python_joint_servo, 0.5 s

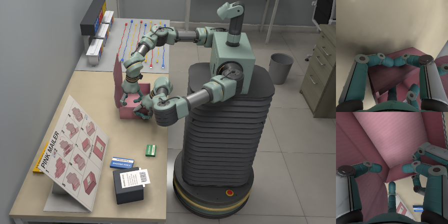R joints 99 -9 -101 66 -118 101 101, 540 110 90, 15 -8 -99, -53 84 -15, 48, tips 0 -32 133, 27 16 133, -28 16 133. L joints 88 40 -104 132 -164 96 104, 483 148 30, 53 -4 -85, 71 57 42, 9, tips 0 12 128, 7 0 126, -17 -8 131. Torso joints 285. Base. Camera 339 1412 1105, 0 -77 -64, -100 -2 3
right.servo_j([1.721, -0.161, -1.767, 1.152, -2.065, 1.766, 1.761])
right.gripper.move(0.048)
right.move_thumb(0.000, -0.032, 0.133)
right.move_index(0.027, 0.016, 0.133)
right.move_middle(-0.028, 0.016, 0.133)
left.servo_j([1.528, 0.697, -1.820, 2.296, -2.867, 1.684, 1.811])
left.gripper.move(0.009)
left.move_thumb(0.000, 0.012, 0.128)
left.move_index(0.007, 0.000, 0.126)
left.move_middle(-0.017, -0.008, 0.131)
torso.move(0.285)
base.move(0.000, 0.000, 0.000)

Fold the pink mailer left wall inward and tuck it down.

right.servo_j([1.690, -0.166, -1.781, 1.136, -2.077, 1.741, 1.754])
right.move_index(0.028, 0.016, 0.133)
left.servo_j([1.538, 0.695, -1.851, 2.290, -2.864, 1.657, 1.835])
left.gripper.move(0.000)
left.move_thumb(-0.001, 0.008, 0.126)
left.move_index(-0.002, -0.011, 0.125)
left.move_middle(0.003, 0.008, 0.107)
torso.move(0.284)
